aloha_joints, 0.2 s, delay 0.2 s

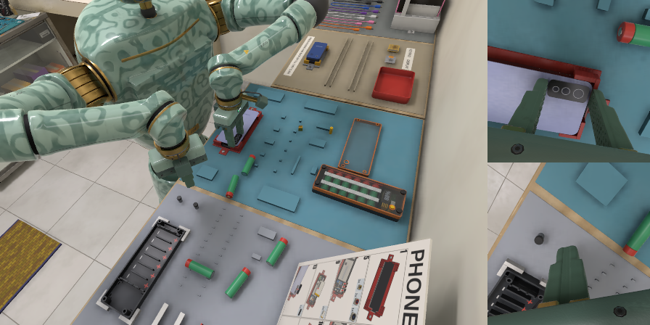R joints 143 47 -123 128 134 -86 120, 420 -199 72, 0 1 -100, 41 91 0, 0. L joints 118 14 -99 120 126 -94 -32, 377 6 31, 1 0 -100, 28 -96 1, 45. Torso joints 201. Base. Camera 814 -370 610, -47 43 -77, 74 66 -9
[2.061, 0.244, -1.731, 2.092, 2.193, -1.640, -0.551, 0.41, 2.501, 0.820, -2.146, 2.235, 2.339, -1.501, 2.092, 0.00, 0.201, 0.000, 0.000, 0.000]

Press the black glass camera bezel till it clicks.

[2.077, 0.253, -1.721, 2.088, 2.228, -1.645, -0.557, 0.05, 2.500, 0.820, -2.147, 2.234, 2.339, -1.501, 2.091, 0.00, 0.201, 0.000, 0.000, 0.000]
